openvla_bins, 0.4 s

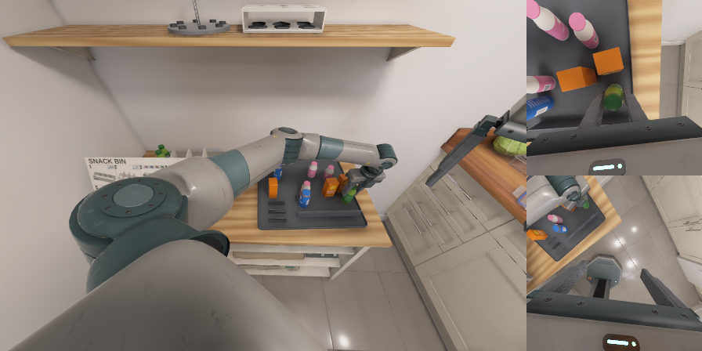R 387 43 314, 0 68 73, 71 52 -48, 128. L 398 78 808, -1 55 84, 100 -5 5, 42. Base. Head 45 47. Camera 717, 0 -68 -73

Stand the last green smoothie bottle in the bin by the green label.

128 128 128 128 128 128 255 127 103 101 128 128 128 64 128 128 128 128 128
